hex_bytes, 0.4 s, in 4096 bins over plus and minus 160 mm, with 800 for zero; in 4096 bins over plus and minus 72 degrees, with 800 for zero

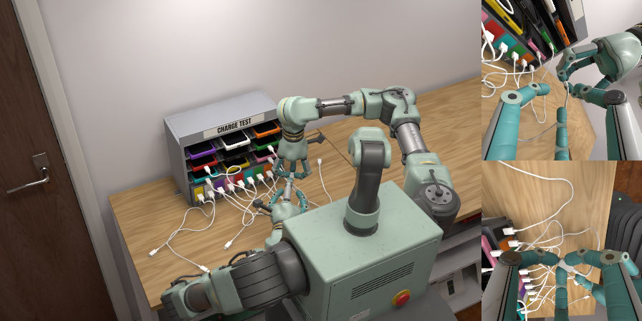R 116 1103 1189, 0 100 -1, -17 -1 -99, 12, tips 0 -15 131, 12 6 131, -12 6 131. L 105 1103 1127, 18 2 98, 1 -100 1, 43, tips 0 30 146, 26 -15 146, -26 -15 146. Base. Camera 1253, -2 66 75, 100 3 0

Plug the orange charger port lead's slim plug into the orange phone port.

800800800800800800FF480080080080080080080080080080085396F921802818C218007B17FE7C98237FF83C8237FF800800800
